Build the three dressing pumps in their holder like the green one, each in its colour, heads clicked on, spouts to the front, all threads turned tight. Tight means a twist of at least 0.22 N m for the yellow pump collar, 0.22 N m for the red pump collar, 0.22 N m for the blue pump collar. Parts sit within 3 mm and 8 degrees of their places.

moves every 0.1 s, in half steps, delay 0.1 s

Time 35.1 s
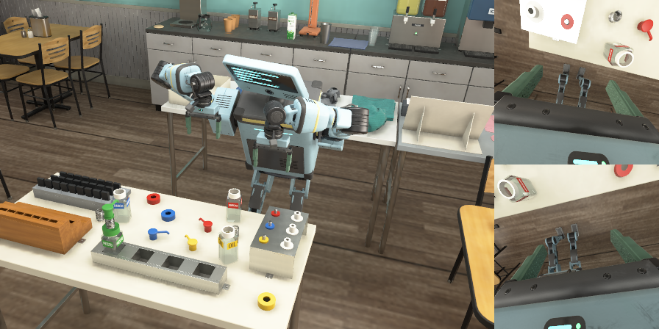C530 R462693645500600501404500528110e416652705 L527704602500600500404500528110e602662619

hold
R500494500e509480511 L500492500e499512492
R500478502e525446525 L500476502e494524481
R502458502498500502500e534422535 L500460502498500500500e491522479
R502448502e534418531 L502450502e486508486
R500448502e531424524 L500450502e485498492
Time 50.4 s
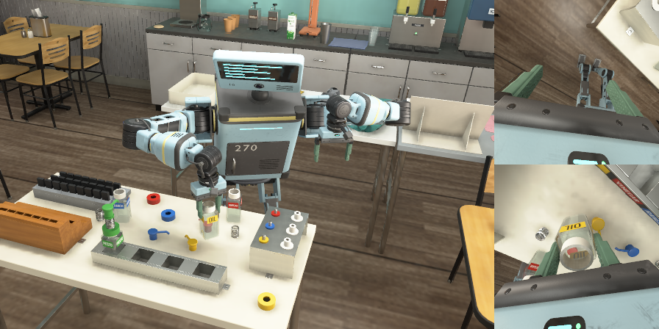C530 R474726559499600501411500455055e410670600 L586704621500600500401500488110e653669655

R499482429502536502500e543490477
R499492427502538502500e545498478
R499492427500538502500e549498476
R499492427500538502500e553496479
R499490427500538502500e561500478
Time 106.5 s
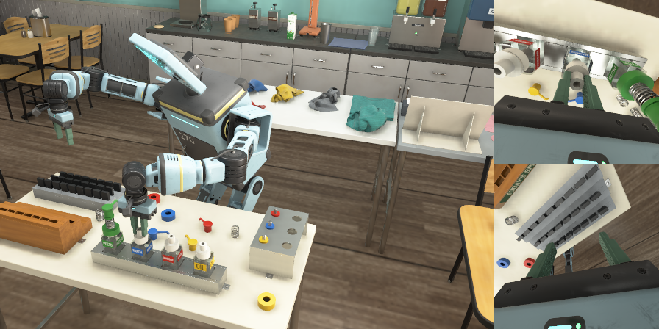C530 R323704647500600501425500566075e331665722 L420730534499600500405499533021e493679559

hold
hold
L500492500
L500480500
L500460502500496500536
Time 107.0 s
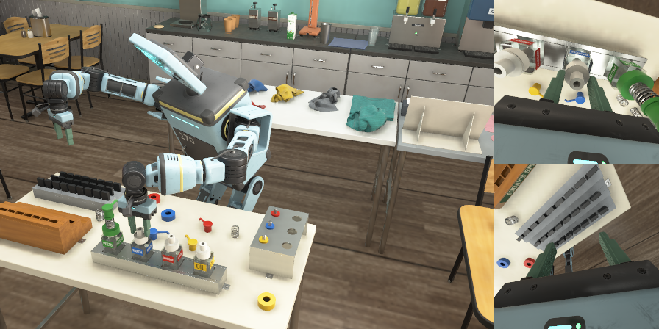C530 R323704647500600501425500566075e331665722 L420729534499600500405499533040e493679559

L501438506500492500500e498468504
L503436523500480500500e503462504
L506452545500458498500
L506480563500440500500
L509518574500430500500
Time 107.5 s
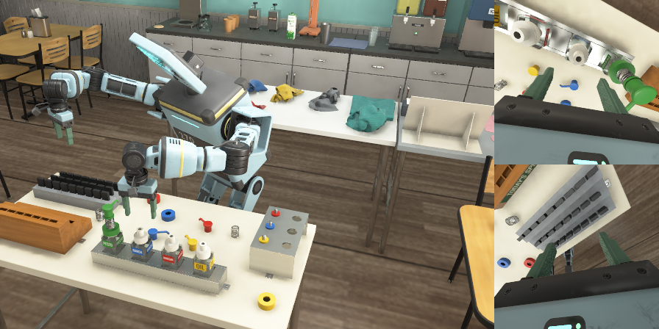C530 R323704647500600500425500566075e331664722 L421715542500600500400500509076e495671560

L510538578500426500500
L512548582502420500500
L509550584502418500500e514508498
L510550582500420500500e506506499
L510550582500420500500e502510498
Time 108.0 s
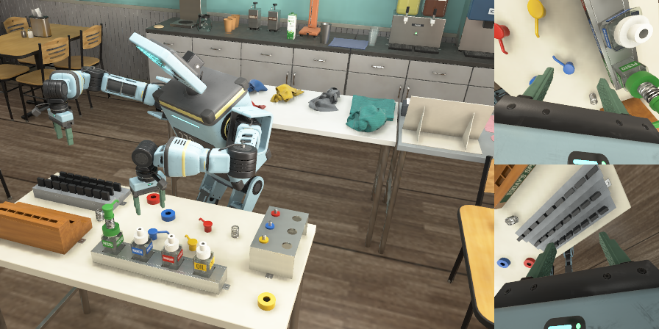C530 R323704647500600500425500566075e331665722 L424728566499600499424499435076e501674559

L510552582502418500500e498514498
L510550582502418500500e490514499
L510550582500420500500e482512500
L510552582500420500500e476512501
L509550584500420500500
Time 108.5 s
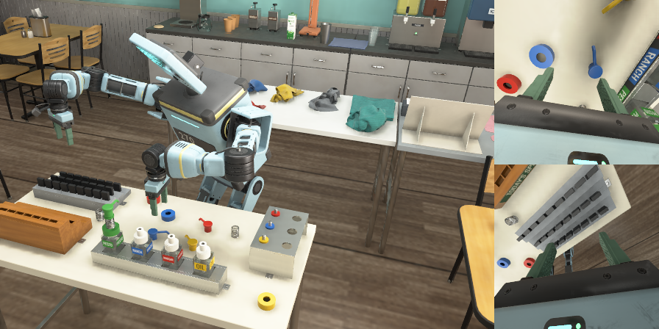C530 R323704647500600501425500566075e331665722 L427742589500600500490500400076e498677559

L510550580500422500500
L509552572502430500500
L508546551502448500500
L504536529500470500500
L501522510500488500500
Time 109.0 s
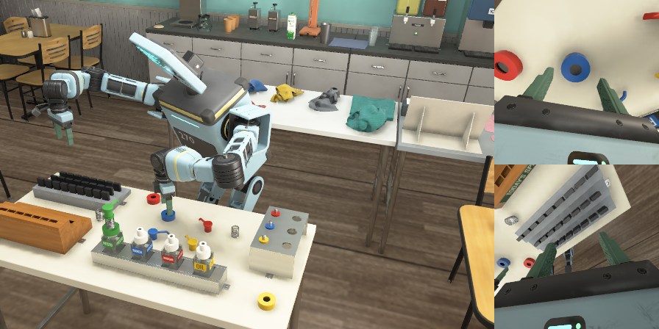C530 R323705647500600501425500566075e331665722 L429754605500600500542500409076e490683559

L500510502
hold
hold
L502510498e500498500
L502522498
